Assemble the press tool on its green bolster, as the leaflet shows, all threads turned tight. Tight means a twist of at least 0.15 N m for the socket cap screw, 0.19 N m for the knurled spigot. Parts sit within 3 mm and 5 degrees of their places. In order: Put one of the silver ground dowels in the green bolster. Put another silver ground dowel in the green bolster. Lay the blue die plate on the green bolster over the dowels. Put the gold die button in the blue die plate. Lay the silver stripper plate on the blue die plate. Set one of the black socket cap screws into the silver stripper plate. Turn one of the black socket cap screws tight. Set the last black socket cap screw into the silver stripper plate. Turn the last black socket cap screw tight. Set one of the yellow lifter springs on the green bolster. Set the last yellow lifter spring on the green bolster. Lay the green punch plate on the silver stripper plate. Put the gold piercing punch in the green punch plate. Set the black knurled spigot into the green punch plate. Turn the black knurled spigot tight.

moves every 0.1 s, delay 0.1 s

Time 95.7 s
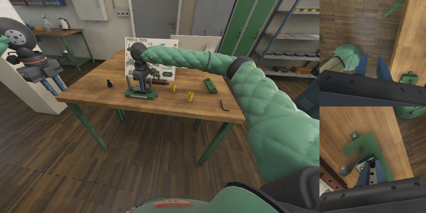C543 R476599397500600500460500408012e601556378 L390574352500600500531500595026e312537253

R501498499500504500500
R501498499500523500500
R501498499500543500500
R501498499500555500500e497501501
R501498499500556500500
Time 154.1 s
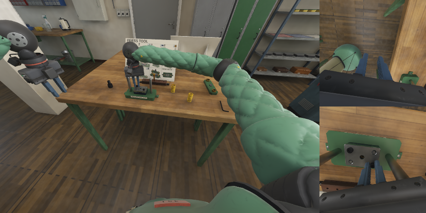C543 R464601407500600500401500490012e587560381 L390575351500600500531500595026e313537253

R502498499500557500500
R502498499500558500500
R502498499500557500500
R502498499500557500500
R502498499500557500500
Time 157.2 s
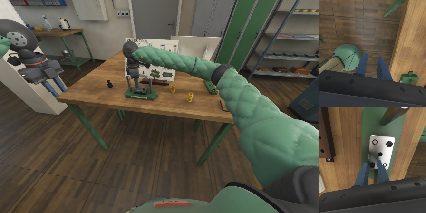C543 R464600407500600500516500401022e586567381 L390575351500600500531500595026e313537253

R501499499500457500500
R501498499500445500500
R501498499500444500500
R501497499500443500500
R501498500500442500500
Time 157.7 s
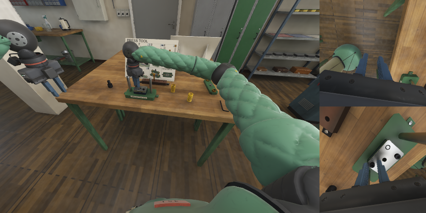C543 R464600407500600500575500434022e586565381 L390575352500600500531500595026e313537253

R501498499500444500500
R501499499500443500500
R501498499500444500500
R501498499500444500500e495497501
R501498499500443500500
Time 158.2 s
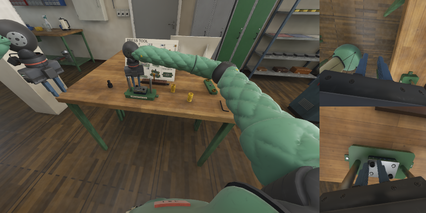C543 R464600407500600500596500529022e586564381 L390575352500600500531500595026e313537253

R501498499500443500500
R501499499500443500500
R501498499500443500500
R501498499500442500500
R501498499500443500500
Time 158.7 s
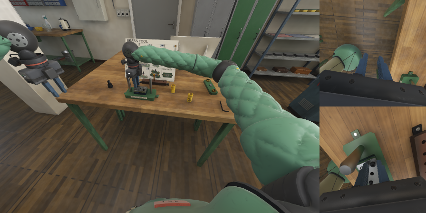C543 R464600407500600500526500597022e587562381 L390576352500600500531500595026e313537253

R501499499499444500500
R502499500499444500500
R501499500500443500500
R501498499500443501500
R501498499500444500500
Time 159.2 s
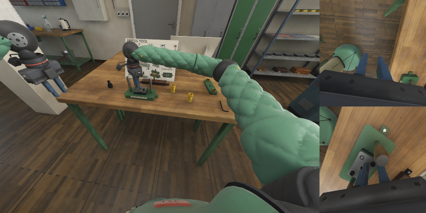C543 R464600408500600500432500573022e587561381 L390575352500600500531500595026e313537253

R502499499500443500500
R501499499500443500500
R501499499500443500500
R501499499500444500500
R501499499500444500500
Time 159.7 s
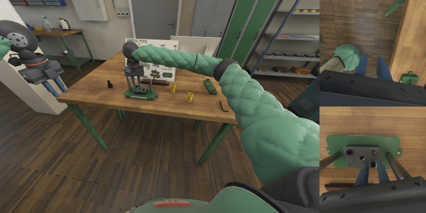C543 R464600407500600500402500481022e587560381 L390575352500600500531500595026e313537253

R501499499500442500500
R501499499500446500500
R501499499500466500500
hold
hold
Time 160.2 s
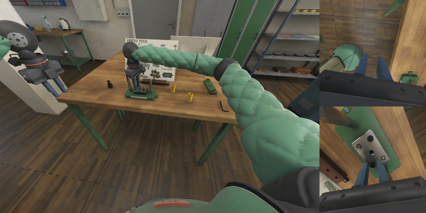C543 R464601407500600500453500412022e587560381 L390575352500600500531500595026e313537253

R501499499500500500500
hold
hold
R501498500500500500478
hold
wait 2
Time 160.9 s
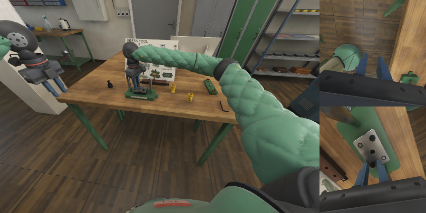C543 R464601408500600500455500411013e587560381 L390575352500600500531500595026e313537253

hold
hold
R502498499500504500500
R502498499500523500500
R502498499500543500500e495500501
R501498499500554500500
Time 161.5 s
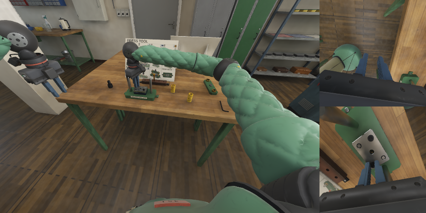C543 R464601407500600500445500417011e587560381 L390576352500600500531500595026e313537253

R501498499500557500500
R502498499500557500500
R502498499500558500500
R502498499500558500500
R502498499500557500500
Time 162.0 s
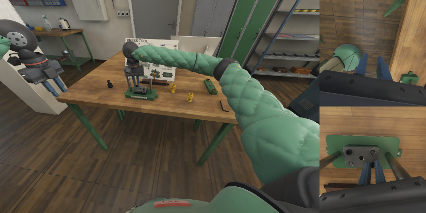C543 R464600407500600500400500500011e587560381 L390575351500600500531500595026e313537253

R502498499501557500500
R502498499501556500500
R502498499500557500500
R502498499500557500500
R502498499500557500500
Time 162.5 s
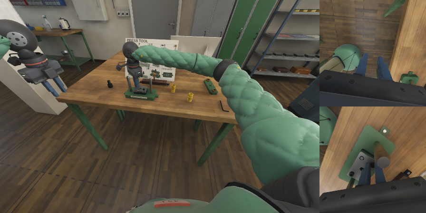C543 R464600407500600500447500585011e587561381 L390575351500600500531500595026e313537253

R502498499500557500500
R502498499500557500500
R502498499500556500500
R502498499500557500500
R502498499500557500500
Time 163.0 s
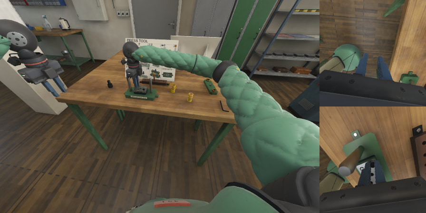C543 R464600407500600500544500590011e587563381 L390575351500600500531500595026e313537253

R502498499500557500500
R501498499500557500500e493503501
R501498500500558500500
R502498500500557500500
R502498499500558500500
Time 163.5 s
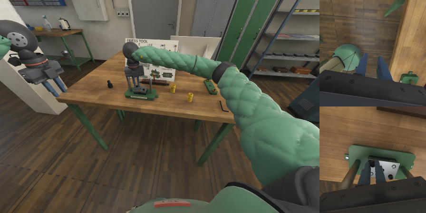C543 R464601407500600500599500512012e587564381 L390575352500600500531500595026e313537253

R502499499500557500500
R502499499500558500500
R502499500500557500500
R502499499500557500500
R502499499500553500500e493503501
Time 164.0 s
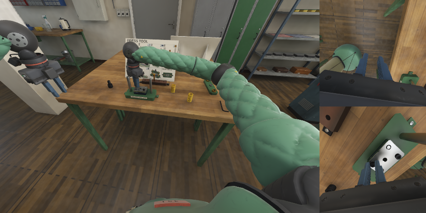C543 R464601408500600500562501422012e586566380 L390575352500600500531500595026e313537253

R501499498500535500500
R501499499499515500500
hold
R501499499500501500500
hold
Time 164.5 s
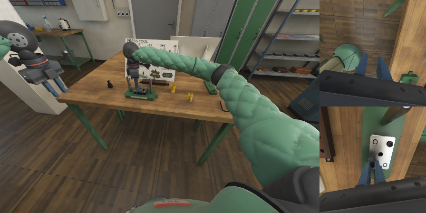C543 R464601408500600500516500401011e586567381 L390576352500600500531500595026e313537253

R501499499500500500540
R501499499500500500540
R501499499500500500540
R501499499500501500536
hold
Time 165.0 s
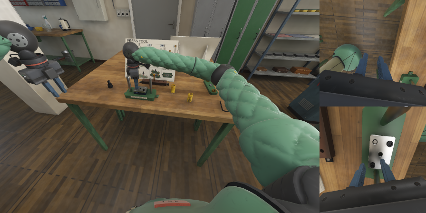C543 R464601408500600500516500401049e586567381 L390576352500600500531500595026e313537253

hold
R501496499
R502485499
R503472498500499500500e495485502
R508458497e503464501 Le501502505
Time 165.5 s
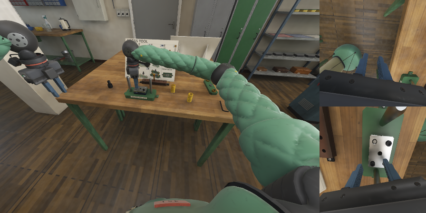C543 R464597407500600500516500401053e586566380 L390576351500600500531500595026e313537253

R516450495500498500500e512448499 Le501502505
R529451493500497501500e524449494
R541461490500495500500e536458489
R551480488500494500500e545473485
R556492487500494500500e549488483
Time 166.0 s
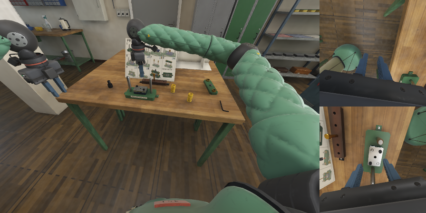C543 R477576404500600500521500402053e597543378 L390575352500600500531500595026e313537253

R558505486499494500500
R557511486499494500500
R555514486499494500500
R555513486500493500500
R557514486500493500500
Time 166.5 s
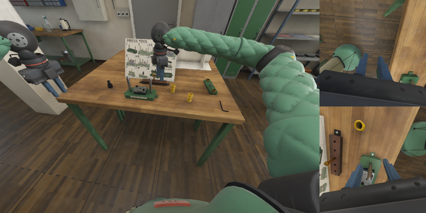C543 R506581398500600500532500405053e624543367 L389575352500600500531500595026e312537253

R557514486500494499500
R556514486500494499500
R556514486500493500500e544508465
R556514487499494500500
R553512487499494500500
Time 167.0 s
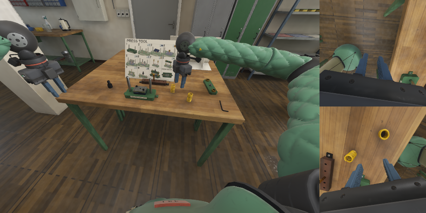C543 R534588391500600501543501410053e650548350 L389575352500600500531500595026e312537253

R542510489500495500500
R530507492500497500500
R516504496
R506501498
hold
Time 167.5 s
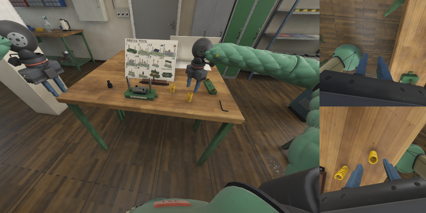C543 R550593387499600500548500412053e664552335 L389575352500600500531500595026e311537254

hold
hold
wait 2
R499498499
hold
hold
